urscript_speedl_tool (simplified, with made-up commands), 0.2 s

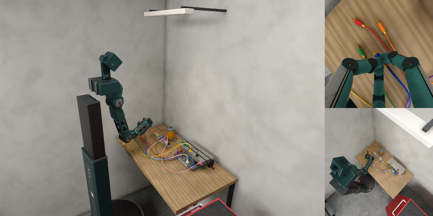R -194 1000 1801, -12 91 39, 77 33 -54, 0, tips 0 1 146, 9 5 151, -9 5 151. Base. Camera 1940, 1 37 93, 100 -2 0

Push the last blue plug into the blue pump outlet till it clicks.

speedl(in_tool([0.095, 0.095, -0.031, -0.73, -0.01, -0.59]), a=5)
rq_move(172)
set_thumb([0.000, 0.000, 0.000])
set_index([0.000, 0.000, 0.000])
set_middle([0.000, 0.000, 0.000])
set_base([0.000, 0.000, 0.00])
